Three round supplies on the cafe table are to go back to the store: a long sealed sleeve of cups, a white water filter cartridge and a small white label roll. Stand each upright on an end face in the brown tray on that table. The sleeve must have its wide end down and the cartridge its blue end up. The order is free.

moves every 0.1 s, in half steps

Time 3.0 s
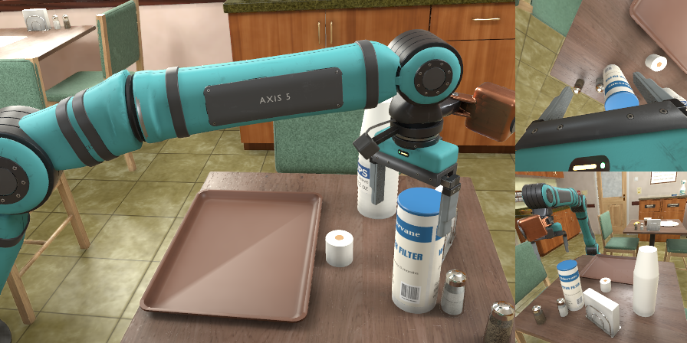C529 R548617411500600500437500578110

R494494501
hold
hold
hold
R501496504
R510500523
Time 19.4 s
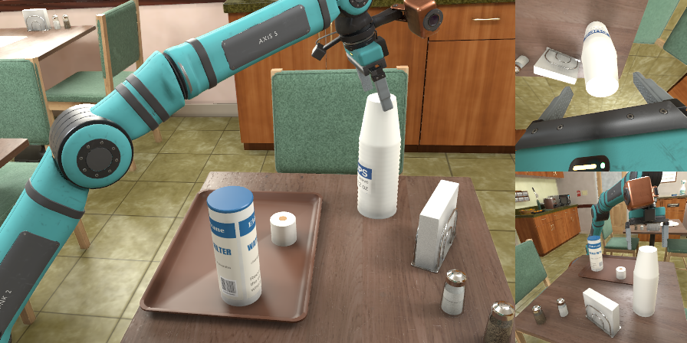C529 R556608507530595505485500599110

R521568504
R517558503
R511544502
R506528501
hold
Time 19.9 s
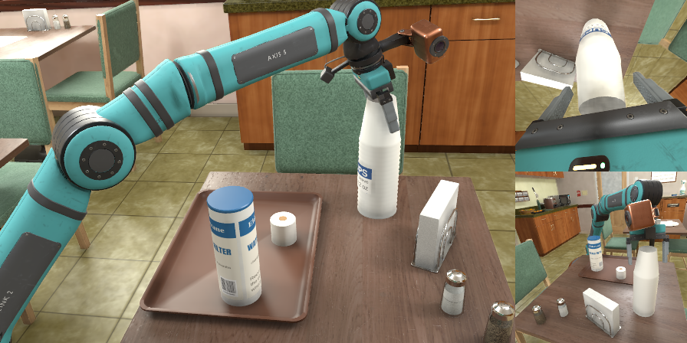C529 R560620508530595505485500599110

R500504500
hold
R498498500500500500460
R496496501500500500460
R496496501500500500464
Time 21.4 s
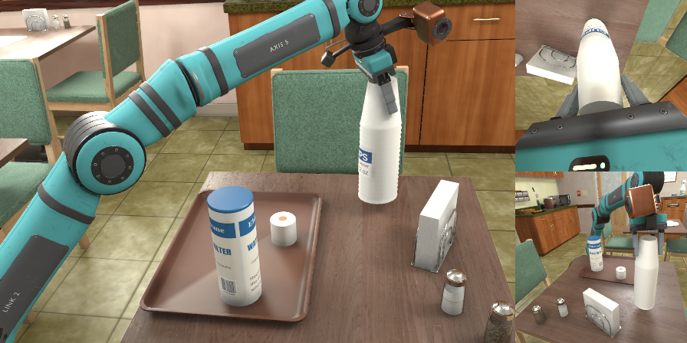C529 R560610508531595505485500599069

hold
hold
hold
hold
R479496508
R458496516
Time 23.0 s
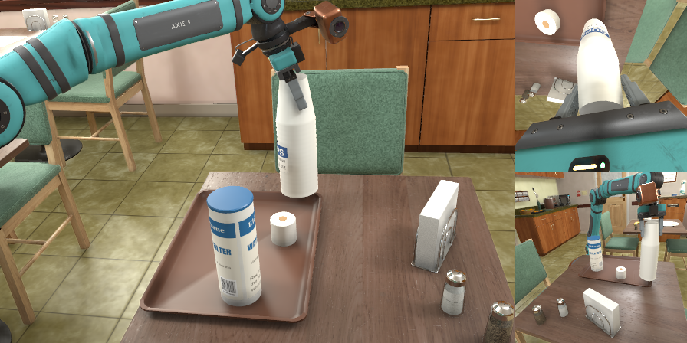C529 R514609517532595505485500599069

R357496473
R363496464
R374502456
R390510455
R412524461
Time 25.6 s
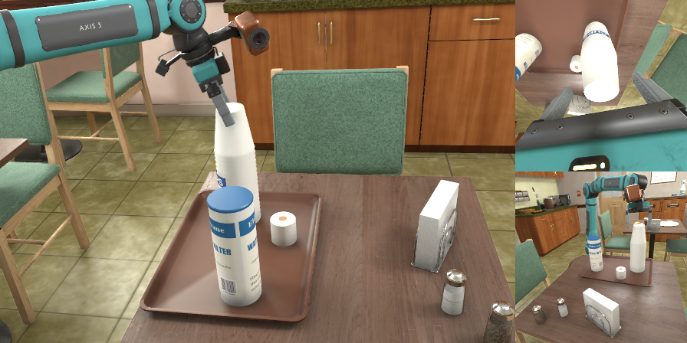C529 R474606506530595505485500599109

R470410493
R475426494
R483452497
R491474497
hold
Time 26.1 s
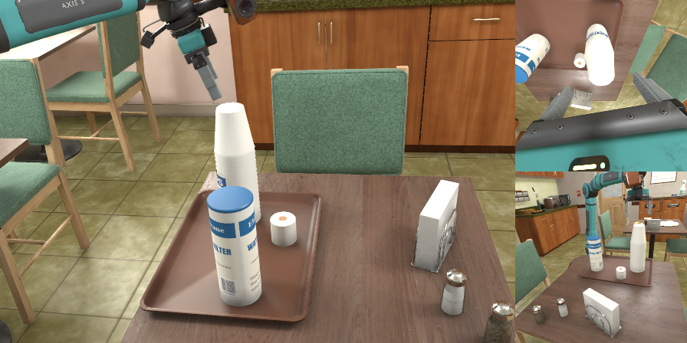C529 R470593505530595505485500599109

hold
hold
hold
hold
R500498498
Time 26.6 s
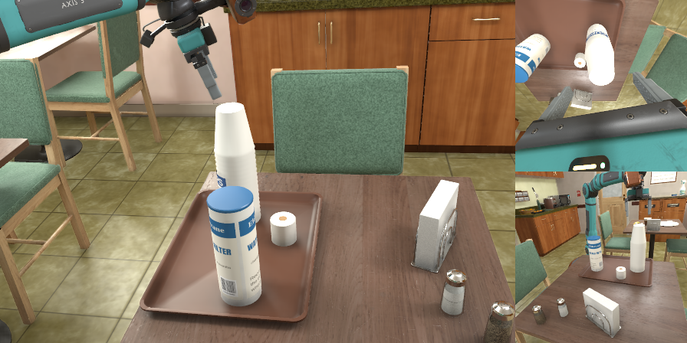C529 R470593505530595505485500599109

hold
hold
hold
hold
hold
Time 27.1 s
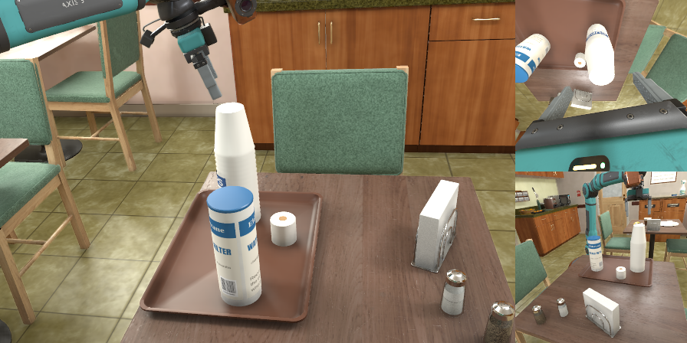C529 R470593505530595505485500599109

done
